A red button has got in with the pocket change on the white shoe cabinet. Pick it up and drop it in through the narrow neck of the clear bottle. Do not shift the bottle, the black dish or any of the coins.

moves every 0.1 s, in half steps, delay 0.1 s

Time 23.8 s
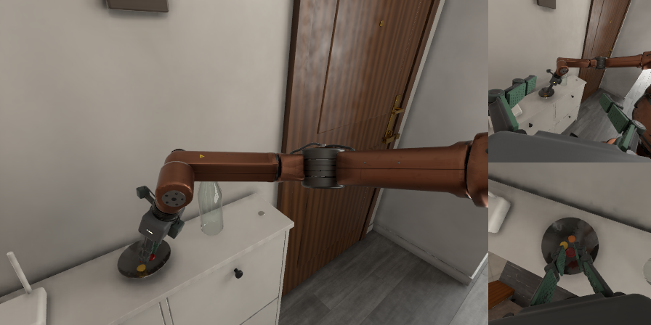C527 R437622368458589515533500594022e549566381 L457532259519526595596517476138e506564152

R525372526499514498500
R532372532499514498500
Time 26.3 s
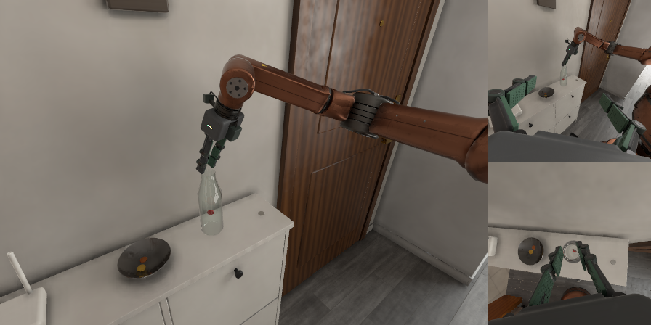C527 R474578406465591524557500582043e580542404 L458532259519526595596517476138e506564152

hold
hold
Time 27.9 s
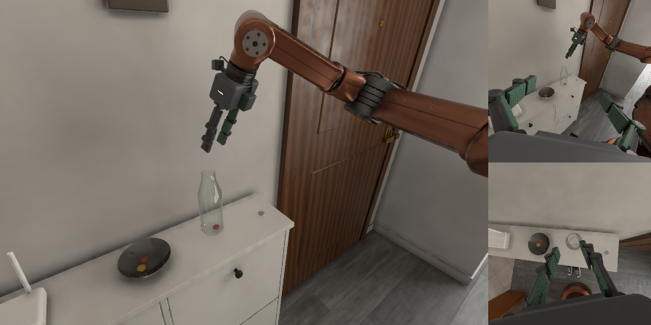C527 R482557398465590524557500582049e582532405 L458532259519526595596517476138e506564152

hold
hold
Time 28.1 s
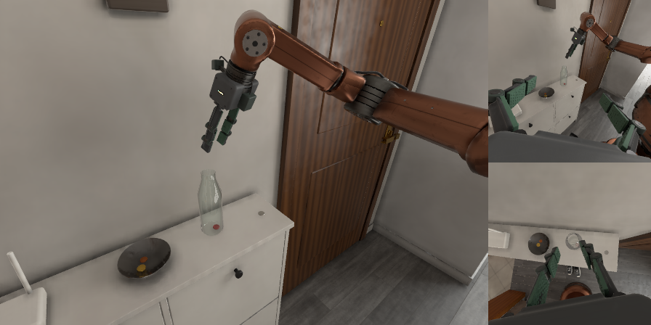C527 R482557398465590524557500582049e582532405 L458532259519526595596517476138e506564152

hold
hold
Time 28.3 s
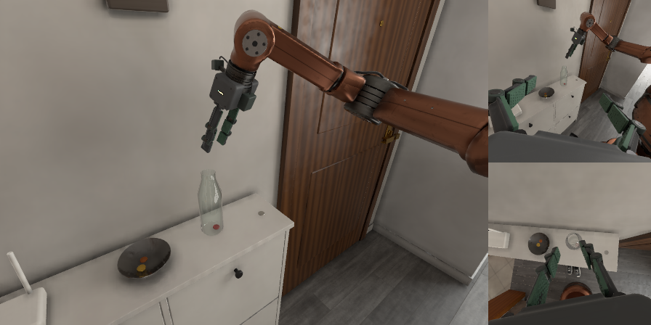C527 R482557398465591524557500582049e582532405 L458532259519526595596517476138e506564152

hold
hold
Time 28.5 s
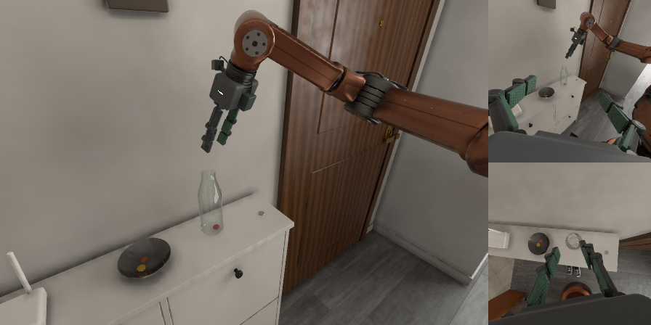C527 R482557398465591524557500582049e582532405 L458532259519526595596517476138e506564152

done
